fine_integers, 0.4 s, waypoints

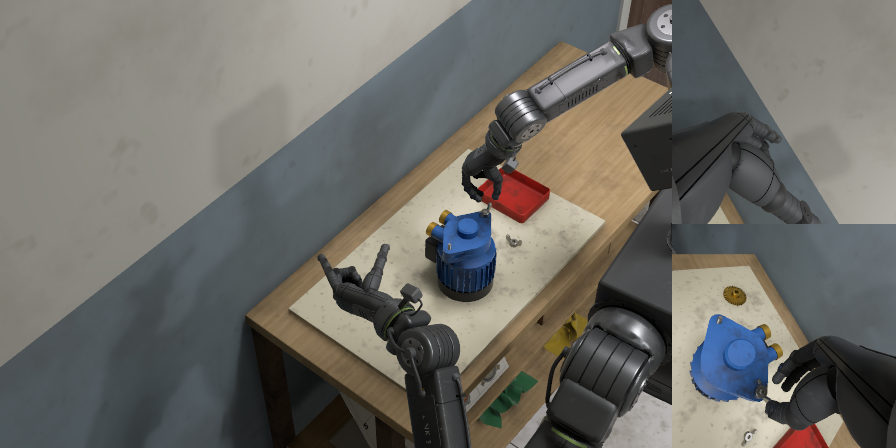R 476 -202 206, -25 -7 -96, 94 23 -26, 18, tips 13 24 104, 20 54 105, 5 55 105, -8 34 55, -18 33 50. L 485 206 423, 60 -79 8, -79 -59 16, 60, tips 13 11 103, 13 -87 104, 5 -37 62, -9 -34 56, -18 -33 50. Base. Camera -163 1045 1623, 43 -53 -73, -82 -58 -6
47595,-20235,20598,-18232,-23354,3141,1758,1266,2421,10403,2016,5402,10508,522,5476,10546,-817,3420,5533,-1799,3256,4972,48478,20645,42314,16106,-6443,16121,6004,1272,1060,10321,1257,-8729,10439,481,-3677,6212,-854,-3368,5589,-1755,-3262,5036,0,0,0

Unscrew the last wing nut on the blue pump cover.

47628,-19983,17779,-18222,-23358,3122,1763,1261,2419,10399,2014,5331,10515,519,5450,10551,-821,3418,5491,-1752,3261,4958,48404,20548,42359,16092,-6478,16142,6007,1262,1028,10332,1242,-8900,10425,480,-3676,6201,-862,-3350,5590,-1725,-3261,5038,4,-4,1
